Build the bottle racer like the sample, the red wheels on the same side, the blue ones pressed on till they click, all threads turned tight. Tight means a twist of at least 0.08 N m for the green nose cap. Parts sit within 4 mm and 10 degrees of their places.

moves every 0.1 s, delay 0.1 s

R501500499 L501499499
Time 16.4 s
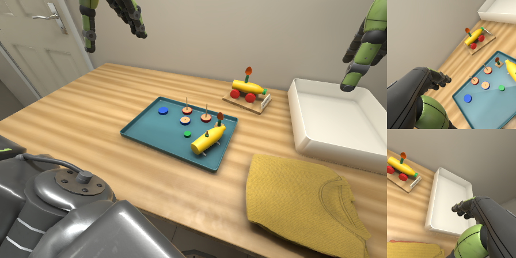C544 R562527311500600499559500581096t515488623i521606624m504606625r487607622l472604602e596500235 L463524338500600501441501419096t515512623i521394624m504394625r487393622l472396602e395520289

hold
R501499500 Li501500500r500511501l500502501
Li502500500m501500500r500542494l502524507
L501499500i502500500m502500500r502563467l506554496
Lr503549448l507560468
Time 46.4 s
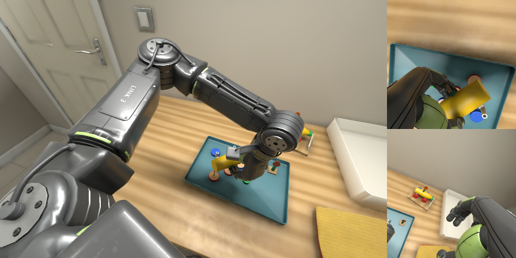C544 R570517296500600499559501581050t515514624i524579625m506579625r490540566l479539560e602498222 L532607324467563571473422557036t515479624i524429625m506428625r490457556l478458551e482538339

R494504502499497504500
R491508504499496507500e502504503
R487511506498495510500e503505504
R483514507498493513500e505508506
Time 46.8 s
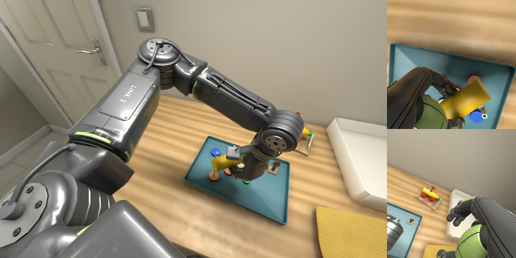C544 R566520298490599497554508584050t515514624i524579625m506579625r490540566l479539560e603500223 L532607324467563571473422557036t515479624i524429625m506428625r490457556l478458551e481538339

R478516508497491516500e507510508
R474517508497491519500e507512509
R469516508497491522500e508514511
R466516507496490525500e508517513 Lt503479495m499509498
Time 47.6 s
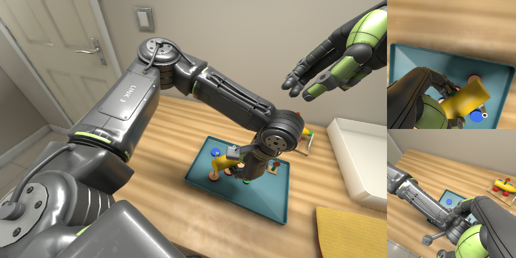C544 R536531303430567474510545589050t515514624i524579625m506579625r490540566l479539560e609513233 L532607324467563571473422557036t516479624i524429625m506428625r490457556l478458551e481538339

R466492510492498539500e508528516
R472487514490501541500e507530516
R480484520489505542500e507532515
R489483527487509543500e506535515
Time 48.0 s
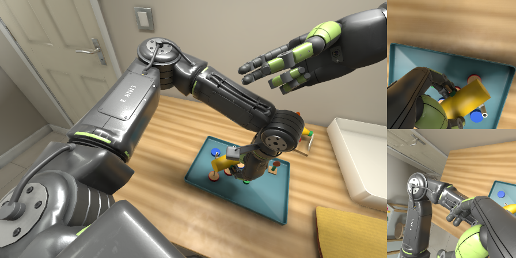C544 R524526308407520469484555582050t515514624i524579625m506579625r490540566l479539560e611522239 L532607324467563571473422557036t516479624i524429625m506428625r490457556l478458551e481538339

R500485534484512543500e505536514
R512491542480515542500e504538512
R522501548477518540500e503540510
R530517553473520538500e501540509
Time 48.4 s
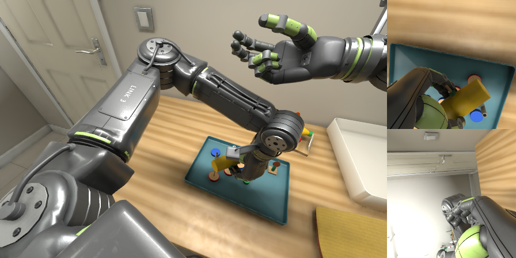C544 R527519329415448497461560570050t515514624i524579625m506579625r490540566l479539560e613541246 L532607324467563571473422557036t516479624i524429625m506428625r490457556l478458551e481538339

R536533555469522536500e500542507
R538552553466522533500e498543506
R536569547462521531500e496543504
R531584538459519529500e494540504
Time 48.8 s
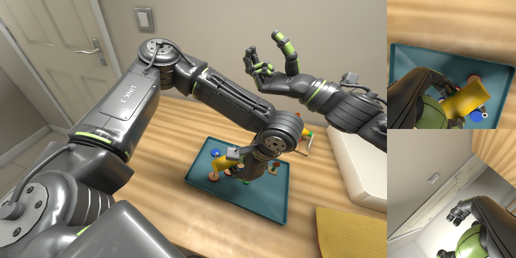C544 R544540355455428554449570550050t515514624i524579625m506579625r490540566l479539560e612560248 L532607324467563571473422557036t516479624i524429625m506428625r490457556l478458551e481538339

R522586527459515528500
R513585517458512528500
R508575509460510531500e490527503
R506564503462509534500e491523502
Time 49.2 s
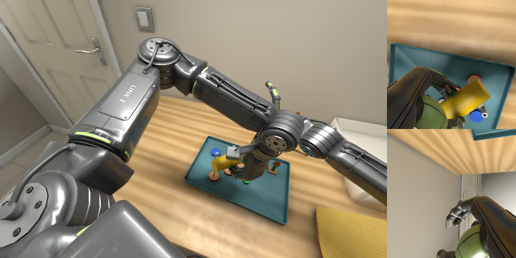C544 R552574365489460591430568522050t515514624i524579625m506579625r490540566l479539560e609571249 L532606324467563571473422557036t516479624i524429625m506428625r490457556l478458551e481538339

R506553499464509535500e492519501
R507543496465509537500e494513501
R509535492466510538500e497508499
R509528489467510537500e497509499
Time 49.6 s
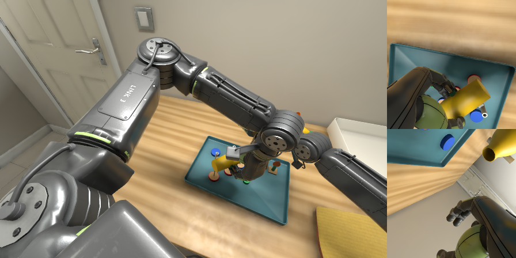C544 R556599365510515598404529505050t515514624i524579625m506579625r490540566l479539560e606580249 L532606324467563571473422557036t516479624i524429625m506428625r490457556l478458551e481538339

R506522486469509536500e498509497 Lt501479495i498512497m500509497
R502516484471508535500e499508496
R499509484474506533500e499507497
R497505485476505532500e498507498
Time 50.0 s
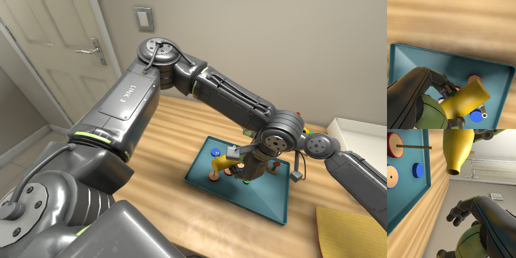C544 R558610358501562578403480516050t515514624i524579625m506579625r490540566l479539560e606583247 L532607324467563571473422557036t515479624i524429625m506428625r490457556l478458551e481538339

R496501485478504529500
R495496486481503526500
R496494487484502524500
R497493489486501521500
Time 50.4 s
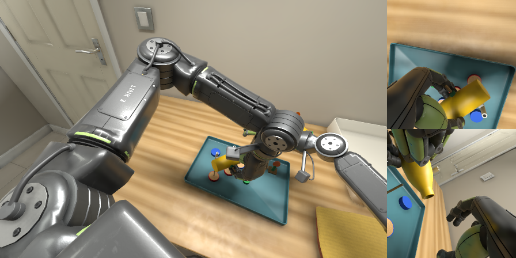C544 R555610350470579553422448534050t515514624i524579625m506579625r490540566l479539560e605587246 L532607324467563571473422557036t515479624i524429625m506428625r490457556l478458551e481538339

R497492491488500518500e499502500
R497492492491499515500
R499493493493500511500
R499494495495500508500
